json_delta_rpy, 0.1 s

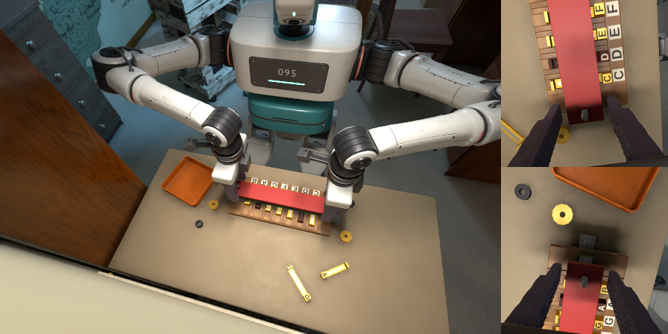R 409 -82 78, 0 0 -100, -100 0 0, 60. L 411 165 79, 0 0 -100, -100 0 0, 60. Base. Camera 704 79 715, -49 -19 -85, -25 97 -7

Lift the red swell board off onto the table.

{}
